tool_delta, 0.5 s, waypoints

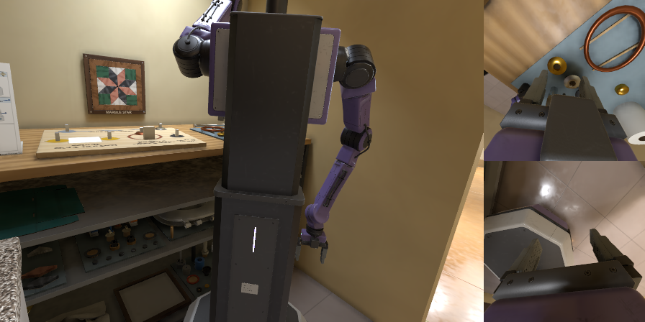R 335 661 920, 0 100 0, 99 0 -10, 94. L -88 134 1275, -1 100 -1, 13 1 99, 64. Base. Camera 1082, 2 27 96, 100 -7 0

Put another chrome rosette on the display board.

R500500500 L450531515499499487500 B500500500
